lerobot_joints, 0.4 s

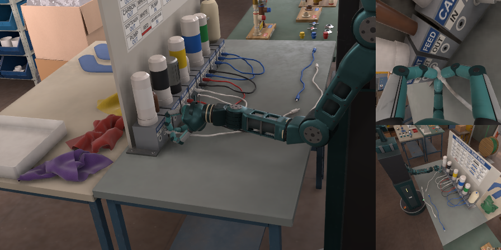R joints 104 18 75 97 -14 84, -13 -617 42, 1 -81 -58, -1 58 -81, 11, tips 0 -11 135, 13 7 135, -13 7 135. Torso joints 662. Base. Camera 1211 -18 850, -79 -35 -50, -33 94 -12
{"j1.pos": 103.8, "j2.pos": 17.7, "j3.pos": 75.0, "j4.pos": 96.6, "j5.pos": -14.5, "j6.pos": 84.4, "grip.pos": 7, "thumb_x.pos": 0.0, "thumb_y.pos": -11.3, "thumb_z.pos": 135.0, "index_x.pos": 12.8, "index_y.pos": 7.4, "index_z.pos": 135.2, "middle_x.pos": -12.7, "middle_y.pos": 7.3, "middle_z.pos": 135.0, "t1.pos": 662.0, "forward.pos": 0.0, "left.pos": 0.0, "turn_left.pos": 0.0}

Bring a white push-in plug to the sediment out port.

{"j1.pos": 103.1, "j2.pos": 19.0, "j3.pos": 72.9, "j4.pos": 100.1, "j5.pos": -13.4, "j6.pos": 80.7, "grip.pos": 0, "thumb_x.pos": 0.0, "thumb_y.pos": -8.7, "thumb_z.pos": 134.0, "index_x.pos": -8.2, "index_y.pos": 2.4, "index_z.pos": 119.2, "middle_x.pos": 8.3, "middle_y.pos": 2.3, "middle_z.pos": 118.0, "t1.pos": 662.0, "forward.pos": 0.0, "left.pos": 0.0, "turn_left.pos": 0.0}
